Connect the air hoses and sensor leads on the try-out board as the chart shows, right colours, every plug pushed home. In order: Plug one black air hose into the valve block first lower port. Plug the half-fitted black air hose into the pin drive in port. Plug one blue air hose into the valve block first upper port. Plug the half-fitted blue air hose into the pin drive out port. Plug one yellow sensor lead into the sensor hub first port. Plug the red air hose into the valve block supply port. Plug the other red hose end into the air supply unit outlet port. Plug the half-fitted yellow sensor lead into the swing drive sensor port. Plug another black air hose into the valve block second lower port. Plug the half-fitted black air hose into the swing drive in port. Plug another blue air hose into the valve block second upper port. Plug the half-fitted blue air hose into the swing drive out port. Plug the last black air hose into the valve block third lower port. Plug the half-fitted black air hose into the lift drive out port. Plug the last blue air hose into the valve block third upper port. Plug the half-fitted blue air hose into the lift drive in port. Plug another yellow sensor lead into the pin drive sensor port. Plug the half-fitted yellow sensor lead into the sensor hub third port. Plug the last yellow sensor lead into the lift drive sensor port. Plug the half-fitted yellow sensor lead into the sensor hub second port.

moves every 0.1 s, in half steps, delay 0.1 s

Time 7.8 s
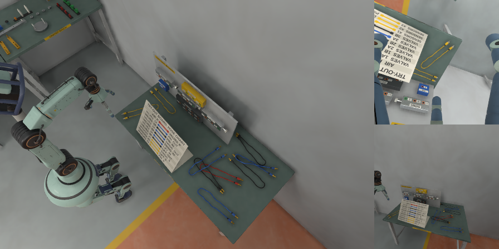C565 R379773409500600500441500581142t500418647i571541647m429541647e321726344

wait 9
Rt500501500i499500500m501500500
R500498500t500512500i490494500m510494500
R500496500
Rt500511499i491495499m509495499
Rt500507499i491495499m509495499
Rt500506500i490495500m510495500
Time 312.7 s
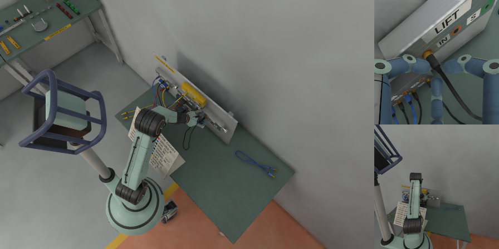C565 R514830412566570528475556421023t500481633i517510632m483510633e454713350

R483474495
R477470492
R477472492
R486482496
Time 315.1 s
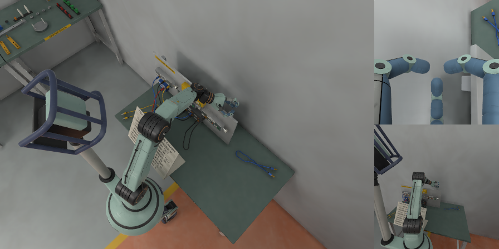C565 R565777403590540481457589485023t500481633i517510632m483510633e463716349

R550516505475502491500
R534512503487504494500
R522510504495504496500
R512504503
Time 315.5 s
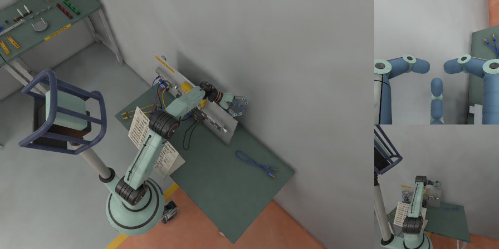C565 R572780404591534474460588475023t500481633i517510632m483510633e469725355

R504502501
hold
hold
B500499500
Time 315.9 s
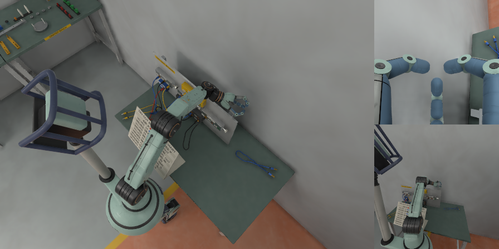C565 R573780404591533474461589475023t500481633i517510632m483510633e469726355

B501496500
B502491500
B503487500
B504483500
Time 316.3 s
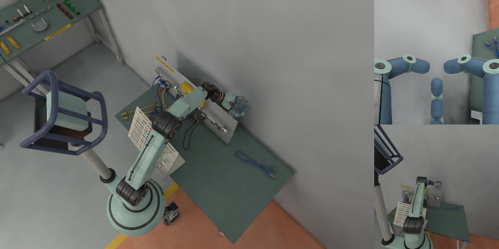C565 R577780402591533474461589475023t500481633i517510632m483510633e472726353

B505479500
B506475500
B507472500
B508469500
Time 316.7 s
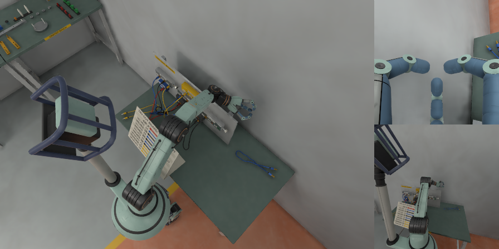C565 R587780396591533474461589475023t500481633i517510632m483510633e481726347

B508466500
B508464500
B509463499
B509462499
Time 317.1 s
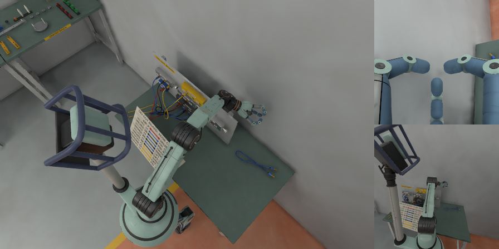C565 R601780386591533474461589476023t500481633i517510632m483510633e495726339

B509463500
B509463500
B509464500
B508465500
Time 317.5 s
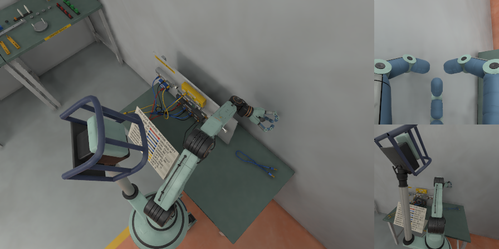C565 R613780379591533474461589476023t500481633i517510632m483510633e509726330

B508467500
B507469500
B507472500
B506475500
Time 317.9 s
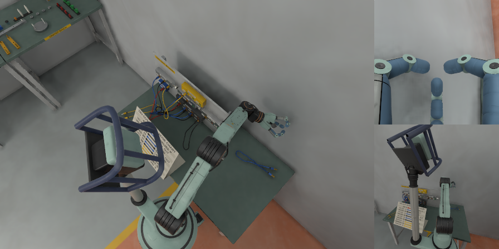C565 R625780371591533474461589476023t500481633i517510632m483510633e520726322

B505478500
B504483500
B503488500
B502492500
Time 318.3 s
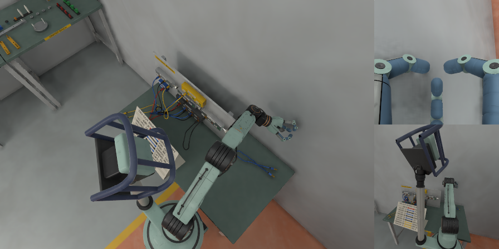C565 R632780366591533474461589476023t500481633i517510632m483510633e527726318

B501496500
hold
hold
R499522496503504503500
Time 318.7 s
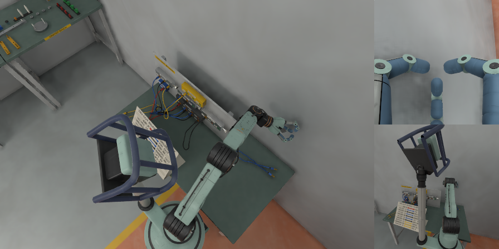C565 R632780366591533474461589476023t500481633i517510632m483510633e528726317

R503548490508510508500
R504572485511516511500
R503590482515520514500
R501598482517522515500
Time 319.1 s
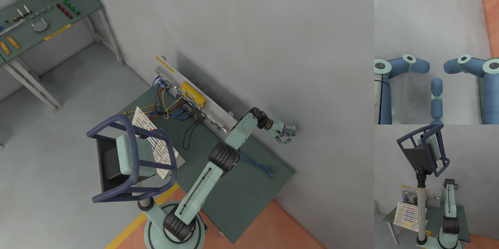C565 R633797362583544466450586490023t500481633i517510632m483510633e532732320

R501602480519524515500
R499606479519526515500
R499608479519528515500
R499606479519528515500
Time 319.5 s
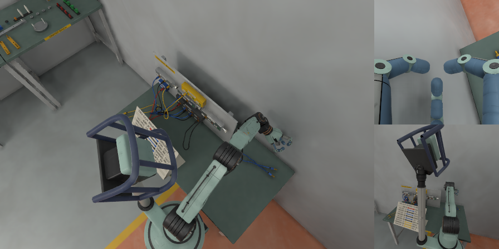C565 R632818358572556459442581510023t500481633i517510632m483510633e538744323

R499604479517528513500
R497606479518528511500
R497606481520530512500
R497608479520532510500
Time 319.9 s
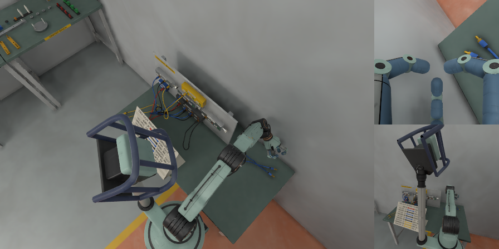C565 R631842353556568453440572534023t500481633i517510632m483510633e544759325

R499604479518530509500
R496600482518528509500
R496590482517526507500
R498576485515524504500
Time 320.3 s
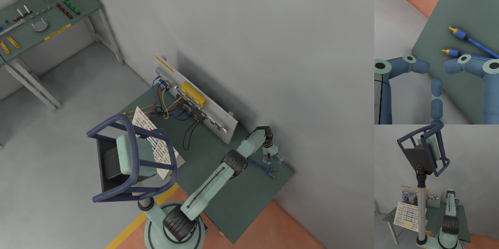C565 R630863349541577452446563555023t500481633i517510632m483510633e549776324

R497564489514520504500
R498544493510514503500
R499530496506508502500
R501516498
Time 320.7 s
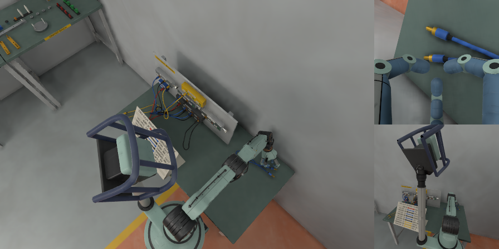C565 R629874347534582453452558566023t500481633i517510632m483510633e551785322

hold
R500500500
hold
R501500498
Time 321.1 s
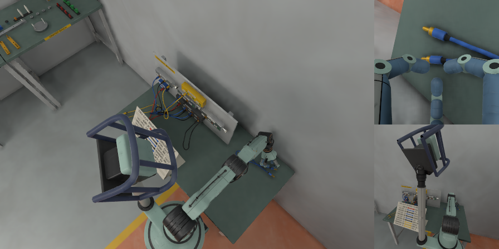C565 R629875347534582453452558566023t500481633i517510632m483510633e551785322

R505504491
R508506486
R511506482
R511506482502500501500
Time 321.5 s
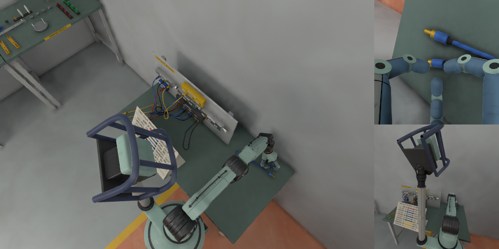C565 R631876344534582453452558566023t500481633i517510632m483510633e552785321

R507512489
R503516497
R500518500
R500516500
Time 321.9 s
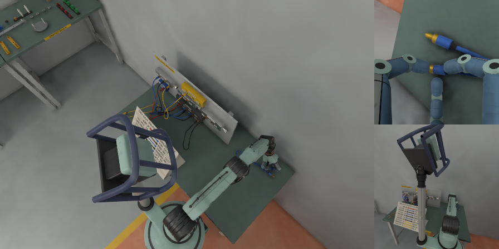C565 R632879343534582454452557566023t500481633i517510632m483510633e553787320

R500512500500496500500
R500506500500490500500i500500501
R498504499498478499500
R496504499498466499500
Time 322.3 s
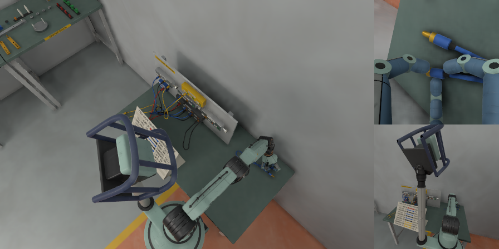C565 R632880343539582458445557560022t500481633i516509632m483509632e553784320

R494504500500458500500
R494504500500456500500
R494502498500456500500
R494502498500458500500i502502501m501502501
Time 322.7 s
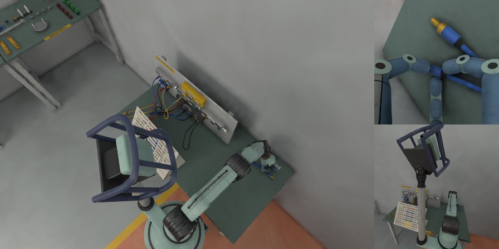C565 R631880344549582470430557543022t500481633i516509632m483509632e552769320

R494502500500458500500
R496504501500460500500
R496504499500474500500m500502501
hold
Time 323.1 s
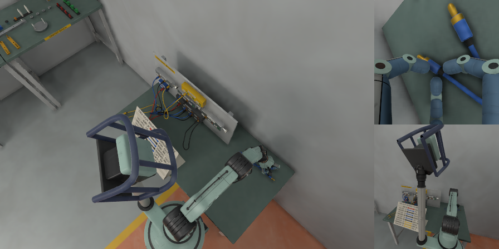C565 R630880344555582484421557523022t500481633i516509632m484509633e552762317

Ri502501502
Rm500503500
R502504499498498499500
R505510497498486499500
R505516495500476500500i502501501
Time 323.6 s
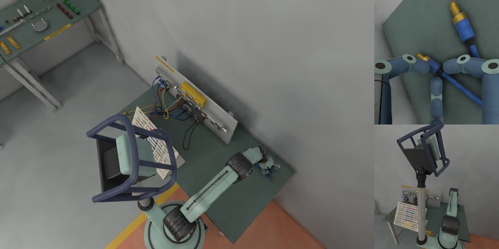C565 R630880345555582485421557521022t500481633i517509633m484509632e553761317

R503516495500482500500t500505500i496498501m504499501
Ri496499501
Rt500505500i496499501m505500500
Rt500499500i495499500m506499500
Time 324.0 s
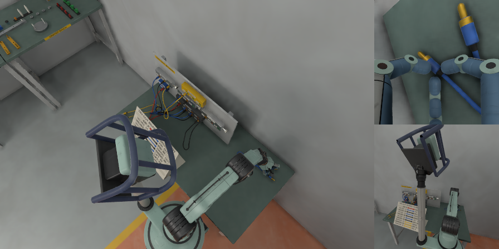C565 R630880344556582491419557513015t500483633i513506633m485506633e553760316

Rt500499500i495498500m506499500
Ri495498500
Ri499502500m506499500
Rt500501499i497501498m503501498
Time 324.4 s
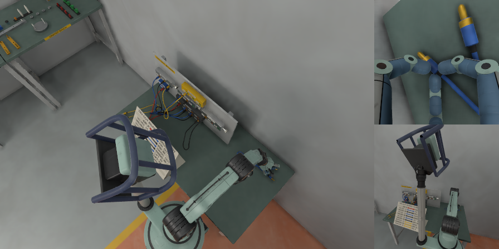C565 R630881344556582491419557513012t500482633i512504633m489504633e553760316

Rt500504498i494500496m505500496
R505512497i493499496
hold
R502504499i494499497
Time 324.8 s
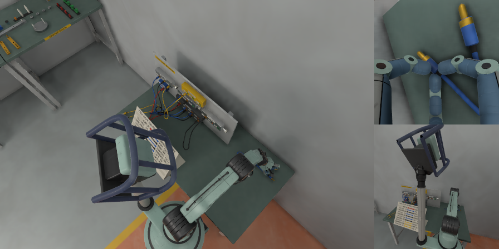C565 R630881344556582491419557513011t500484631i512504632m489504632e553760316

R502496499t500502500
R502486499
R500478500t500502500i495499498m505498498
R500472500t500502499i494498497m506498497
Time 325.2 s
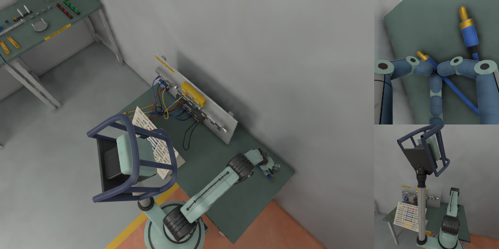C565 R630878344557582491419557513008t500485631i510504632m490504632e553758315

R500472500t500502499m507498497
R500482500m506498497
Rt500501500
hold
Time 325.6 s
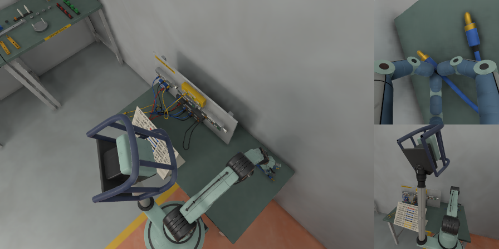C565 R630874344557582491419557513007t500487630i510504632m490504632e552755315

hold
R485488486499504502500t500503499i492497495m508497495
R470474471498510501500i491497495m509497495
R455460459498514501500t500503499i490496494m509496494
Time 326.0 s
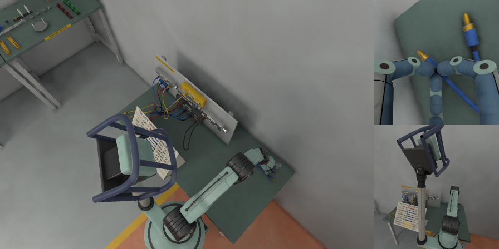C565 R629872342556582490419557515006t500488630i510504633m490504633e551751314

R443452449498518501500t500503499m510496493
R437448444496520501500t500504499i489496492m511495492
R431448440496522501500t500504498i488495491m512495491
R425448438496524501500t500503499i487496491m513495491
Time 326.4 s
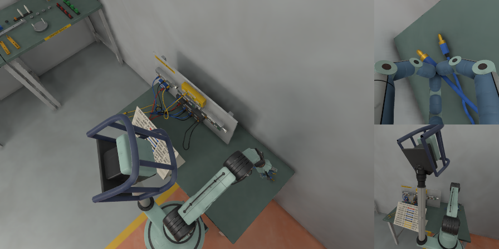C565 R614860329554582480422557525003t500491629i509502633m491502633e544736311

R422450444498524501500t500503499
R415454452498524501500
R409460463496522499500i486496491
R402468480496520499500t500503499m514496491
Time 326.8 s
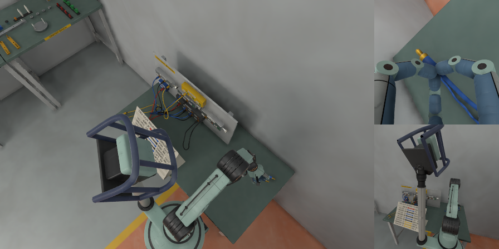C565 R599851319550582471427558536002t500492629i509502633m491502633e535722308

R396474495498518499500
R395480507498514499500
R394484515498512501500
R397490522499510502500
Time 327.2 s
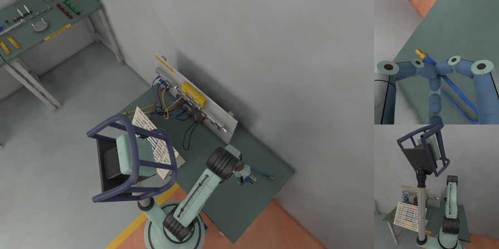C565 R576845319548580465432560543002t500492629i509502634m491502634e523716310

R396492526500510500500
R397490530500508500500
R400490533500506500500
R400490539500506500500
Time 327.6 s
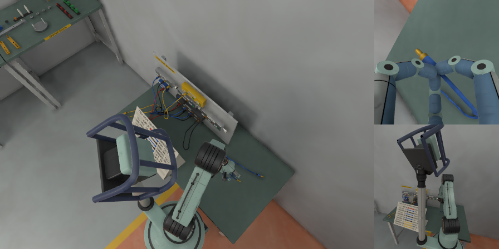C565 R551843325547580462436560548002t500492629i509502634m491502634e510713314

R405490547
R406490556
R411488561501500502500
R416488566501498504500
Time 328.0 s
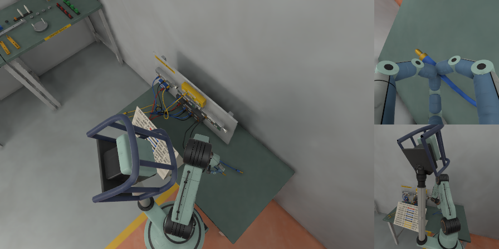C565 R531840336546580461437560549002t500492629i509502634m491502634e499713319

R418488573500494506500
R420488576500492508500
R421488576500492508500
R423488577500490508500
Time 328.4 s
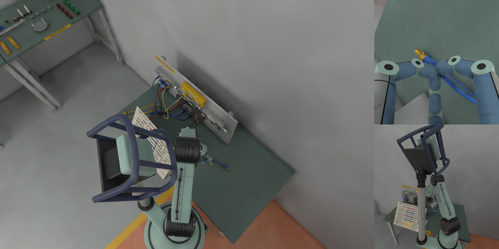C565 R516838350545581463433558546002t500492629i509502634m491502634e490716323

R425488579500486506500
R431490581500480506500
R434492584502474507500
R440496585505464503500
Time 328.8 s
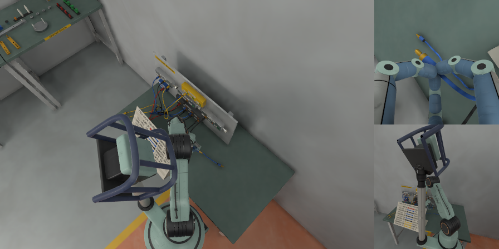C565 R498835370546584470424554535002t500492629i509502634m491502634e481720328

R447500587506454502500
R457504590502444499500
R468510587502438494500
R478514583496434493500
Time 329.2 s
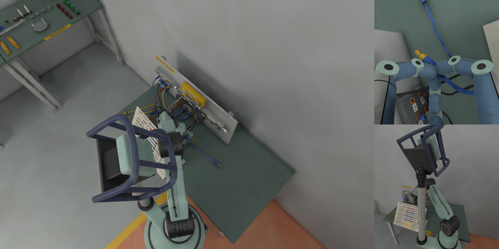C565 R489836390555583491417555503002t500492629i509502634m491502634e473726332

R483520578490432489500
R495530571483434487500
R505540568475434485500
R519548561472442482500
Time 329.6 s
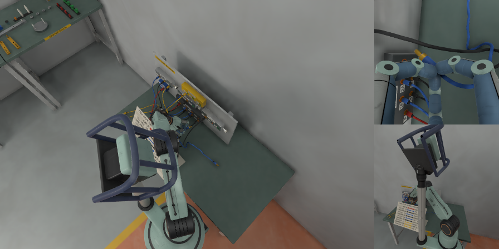C565 R487842406561578509432559457002t500492629i509502634m491502634e469735337

R529554553472452480500
R534552542476464481500
R535546530479472484500
R532538521485480488500
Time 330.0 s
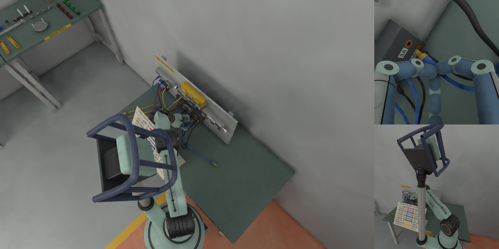C565 R493851415568573513454556431002t500492629i509502634m491502634e469749344

R525528515490488491500
R518520509494492492500
R513514506497494495500
Rt500504498i485495490m514495490
